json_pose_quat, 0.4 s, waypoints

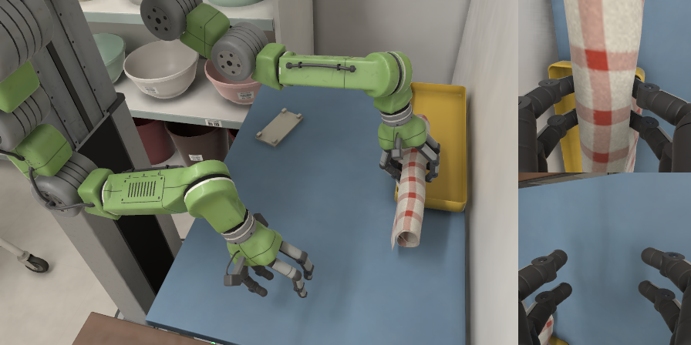R 449 -195 89, 42 0 -91, -91 0 -42, 69, tips 18 -42 147, 18 42 147, -18 43 147, -18 -42 147. L 641 132 99, 32 0 -95, -95 -2 -32, 39, tips 18 25 146, 18 -30 147, -18 -29 147, -18 26 146. Base. Camera 625 -586 818, -31 63 -71, 94 33 -11
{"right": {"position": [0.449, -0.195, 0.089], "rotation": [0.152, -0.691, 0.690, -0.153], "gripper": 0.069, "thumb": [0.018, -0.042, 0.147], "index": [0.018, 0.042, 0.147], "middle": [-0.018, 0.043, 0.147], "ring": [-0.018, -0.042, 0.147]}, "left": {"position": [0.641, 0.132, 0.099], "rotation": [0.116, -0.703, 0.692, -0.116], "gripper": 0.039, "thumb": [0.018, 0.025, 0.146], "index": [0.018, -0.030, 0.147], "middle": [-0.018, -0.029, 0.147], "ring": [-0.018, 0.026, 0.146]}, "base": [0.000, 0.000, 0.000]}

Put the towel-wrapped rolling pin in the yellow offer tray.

{"right": {"position": [0.449, -0.196, 0.089], "rotation": [0.153, -0.691, 0.689, -0.155], "thumb": [0.018, -0.043, 0.147], "index": [0.018, 0.043, 0.147], "ring": [-0.018, -0.043, 0.147]}, "left": {"position": [0.671, 0.235, 0.100], "rotation": [0.122, -0.703, 0.691, -0.118], "gripper": 0.024, "thumb": [0.018, 0.006, 0.139], "index": [0.018, -0.002, 0.137], "middle": [-0.018, 0.001, 0.136], "ring": [-0.018, 0.000, 0.136]}, "base": [-0.001, 0.000, 0.000]}
